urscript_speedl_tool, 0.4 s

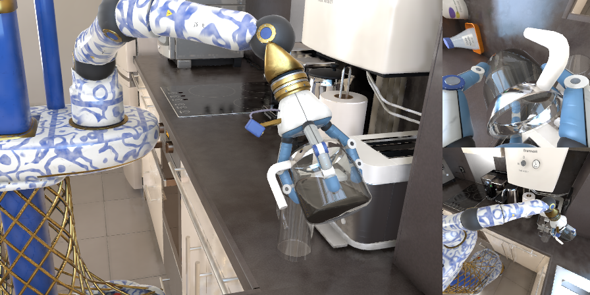R 172 315 632, 34 80 -49, 13 47 87, 97, tips 0 -59 147, 48 27 146, -48 28 146. Camera 495, 1 38 93, 100 -2 0

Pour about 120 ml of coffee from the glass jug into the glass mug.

speedl(in_tool([-0.003, -0.003, -0.001, 0.00, 0.00, 0.00]), a=5)
rq_move(107)
set_thumb([0.000, 0.000, 0.000])
set_index([0.000, 0.000, 0.000])
set_middle([0.000, 0.000, 0.000])
